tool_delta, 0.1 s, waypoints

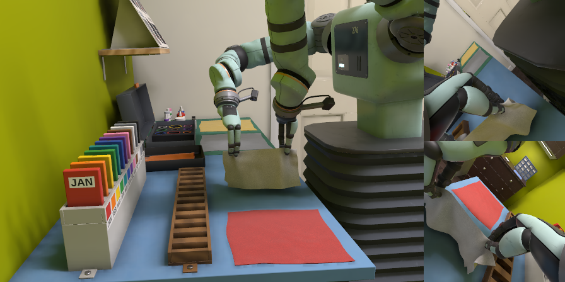R 46 240 827, 0 100 0, 1 0 -100, 0, tips 16 39 102, 17 51 104, 5 41 105. L 176 238 825, 0 100 0, 1 0 -100, 0, tips 12 -33 106, 18 -43 106, 4 -42 106. Base. Camera 345, -1 25 97, 100 3 0

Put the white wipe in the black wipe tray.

R499498485500500499500t499514493i500494497m500495497 L500500485500500499501t504474489i499516493m500508496 B500500500
